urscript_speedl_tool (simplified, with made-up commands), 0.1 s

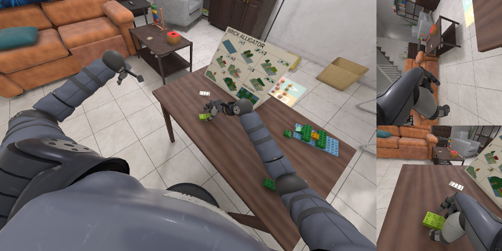R 97 543 415, -47 88 -5, -12 0 99, 31, tips 15 15 125, 15 78 125, 7 44 74, -10 41 66, -21 39 60. L -350 431 568, -56 82 11, -19 0 -98, 34, tips 15 -13 124, 15 -80 125, 6 -44 74, -10 -40 66, -21 -39 59. Base. Camera 573, 0 84 54, 100 0 0

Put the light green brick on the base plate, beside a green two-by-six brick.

right: speedl(in_tool([-0.005, 0.004, 0.011, 0.00, 0.00, 0.00]), a=5)
right: rq_move(187)
right: set_thumb([0.000, 0.009, 0.000])
right: set_index([0.000, 0.000, 0.000])
right: set_middle([0.000, 0.000, 0.000])
right: set_ring([0.000, 0.000, 0.000])
right: set_little([0.000, 0.000, 0.000])
left: speedl(in_tool([0.000, 0.000, 0.000, 0.00, 0.00, 0.00]), a=5)
left: rq_move(166)
left: set_thumb([0.000, 0.000, 0.000])
left: set_index([0.000, 0.000, 0.000])
left: set_middle([0.000, 0.000, 0.000])
left: set_ring([0.000, 0.000, 0.000])
left: set_little([0.000, 0.000, 0.000])
set_base([0.000, 0.000, 0.00])
